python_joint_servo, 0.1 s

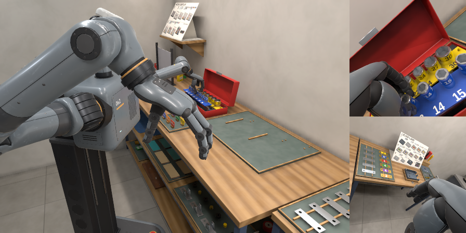R joints 120 124 -87 105 -76 85 -172, 423 -397 1198, 0 0 -100, 100 0 0, 96, tips 17 -13 122, 29 106 123, 6 107 125, -18 107 121. L joints -40 53 53 108 59 -70 14, 291 713 908, 0 2 -100, -81 -59 -1, 12, tips 16 -35 123, 25 -62 125, 6 -64 125, -14 -43 56. Torso joints 578. Base. Camera 530 -813 1453, -23 88 -42, 97 24 -2
right.servo_j([2.100, 2.160, -1.523, 1.839, -1.320, 1.489, -2.998])
right.gripper.move(0.096)
right.move_thumb(0.017, -0.013, 0.122)
right.move_index(0.029, 0.106, 0.123)
right.move_middle(0.006, 0.107, 0.125)
right.move_ring(-0.018, 0.107, 0.121)
left.servo_j([-0.701, 0.920, 0.917, 1.890, 1.024, -1.220, 0.243])
left.gripper.move(0.012)
left.move_thumb(0.016, -0.035, 0.123)
left.move_index(0.025, -0.062, 0.125)
left.move_middle(0.006, -0.064, 0.125)
left.move_ring(-0.014, -0.043, 0.056)
torso.move(0.578)
base.move(0.000, 0.000, 0.000)

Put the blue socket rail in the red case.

right.servo_j([2.100, 2.164, -1.524, 1.839, -1.319, 1.488, -3.002])
left.servo_j([-0.703, 0.919, 0.921, 1.899, 1.022, -1.224, 0.248])
left.gripper.move(0.000)
left.move_thumb(0.026, -0.081, 0.093)
left.move_index(0.023, -0.035, 0.112)
left.move_middle(0.006, -0.036, 0.109)
left.move_ring(-0.013, -0.042, 0.056)
